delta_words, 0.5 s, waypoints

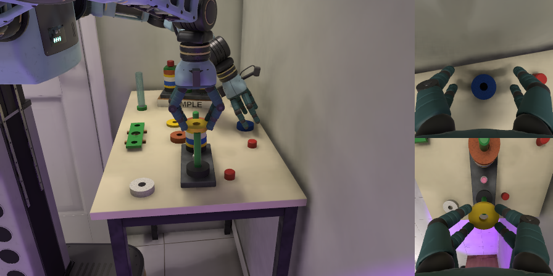R -23 274 644, 0 100 0, 100 0 6, 37, tips 19 -27 131, 19 26 131, -19 27 131, -19 -26 131. L 132 377 936, 50 87 -4, -8 0 -100, 99, tips 18 58 131, 19 -58 131, -19 -58 131, -19 58 131. Base. Camera 424, 0 44 90, 100 0 0

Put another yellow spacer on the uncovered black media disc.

R right 1 down 38 away 1 tipaway 0 close 15t500505499i500492498m500492498r500507499 L right 0 open 1t500501500i500499500m500499500r500500500 B500500500
